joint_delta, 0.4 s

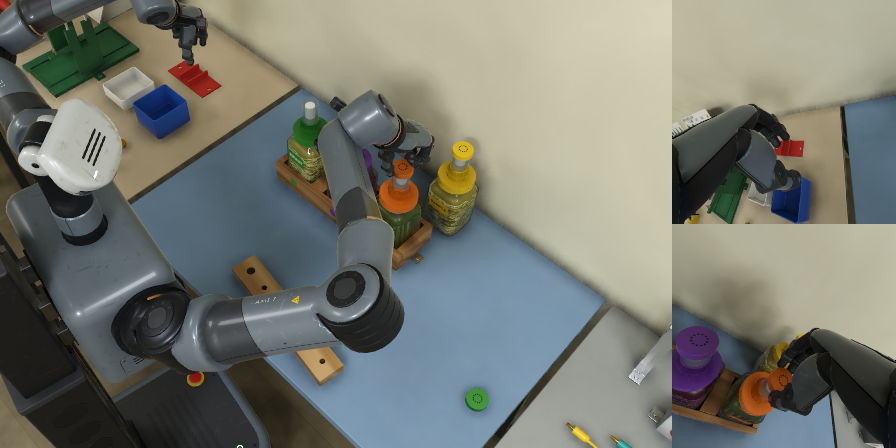R joints 113 68 -95 115 80 -66 73, 606 -100 246, -1 -1 -100, 100 1 -1, 36, tips 17 20 124, 26 71 124, 6 73 125, -13 40 65. L joints 142 124 -120 120 -108 92 -118, 442 411 252, 1 0 -100, -71 -71 -1, 48, tips 17 -14 124, 26 -78 125, 6 -79 125, -13 -40 66. Torso joints 549. Base. Camera -1 -706 1207, 35 47 -81, 81 -58 1

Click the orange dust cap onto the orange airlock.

R502502502500503497498485t500505499i500498500m500497499r500500496 L500501501501500501500499t500500500i500500500m500500500r500500500 B500500500
